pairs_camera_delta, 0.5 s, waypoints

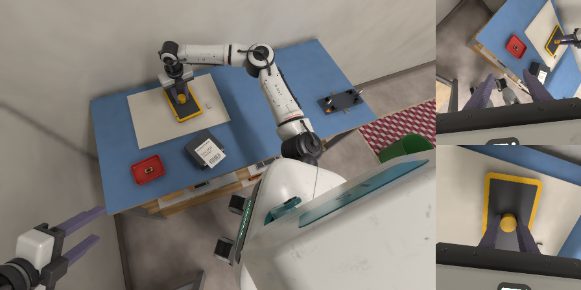R -165 -213 930, -1 38 92, 89 -42 19, 37. L -303 199 502, 14 -11 98, 27 -95 -14, 70. Base. Camera 1675, 1 -38 -92

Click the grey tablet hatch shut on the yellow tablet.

R: position x=+0 y=+7 z=+15 rotation rx=+0.1 ry=+0.0 rz=+0.0 grip=-36 | L: position x=+0 y=+0 z=+0 | base forward=+0 left=+0 turn_left=+0.0
